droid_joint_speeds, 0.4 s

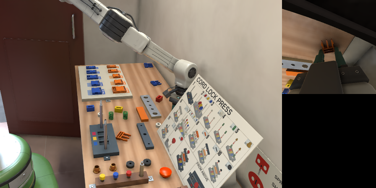R joints 75 74 -121 73 77 -61 -8, 714 -427 17, -8 -8 -99, 27 -96 6, 37. Torso joints 481. Base. Camera 54 -1234 681, 44 76 -47, 88 -47 6

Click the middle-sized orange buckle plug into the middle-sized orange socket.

[0.02, 0.08, -0.01, 0.10, 0.04, -0.02, 0.04, 0.70, -0.001, 0.000, 0.000, 0.000]
